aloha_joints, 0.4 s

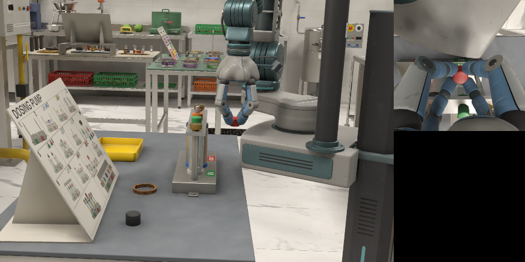R joints 23 -122 -15 138 0 56 25, 177 163 180, 0 2 -100, 28 96 2, 19, tips 0 -17 156, 19 0 156, 0 21 157, -19 0 156. Torso joints 593. Base. Camera -407 1343 463, 49 -84 -24, -86 -51 3
[0.395, -2.121, -0.266, 2.413, -0.001, 0.978, 0.440, 0.12, 0.000, -0.017, 0.156, 0.019, 0.000, 0.156, 0.000, 0.021, 0.157, -0.019, 0.000, 0.156, 0.593, 0.000, 0.000, 0.000]

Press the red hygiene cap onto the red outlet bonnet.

[0.625, -1.923, -0.366, 2.420, -0.006, 1.083, 0.016, 0.02, 0.000, 0.003, 0.145, -0.013, 0.002, 0.135, 0.000, -0.015, 0.133, 0.014, 0.002, 0.134, 0.594, 0.000, 0.000, 0.000]
